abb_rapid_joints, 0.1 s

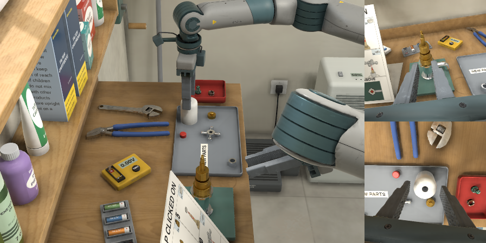R joints 93 30 -92 57 -88 91 -154, 776 -297 926, 0 0 -100, 3 -100 0, 64. L joints 112 6 -117 137 46 -109 142, 566 43 1010, 90 14 -42, 16 -99 0, 26. Torso joints 641. Base. Camera 554 853 1775, 16 -76 -62, -98 -20 -1
T_ROB_R: MoveAbsJ [93.4,29.7,-91.7,57.5,-87.8,91.3,-153.9], vmax, fine, tool0;
T_ROB_R: g_MoveTo 64.2;
T_ROB_L: MoveAbsJ [112.4,5.7,-117.5,137.4,45.8,-108.6,142.2], vmax, fine, tool0;
T_ROB_L: g_MoveTo 26.2;
Set_torso [641.0];
Set_base [0.0,0.0,0.0];

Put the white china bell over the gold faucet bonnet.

T_ROB_R: MoveAbsJ [92.1,29.9,-93.3,58.0,-87.5,88.8,-153.6], vmax, fine, tool0;
T_ROB_L: MoveAbsJ [112.5,5.7,-117.4,137.5,45.9,-108.6,142.2], vmax, fine, tool0;
Set_base [0.0,0.2,0.0];
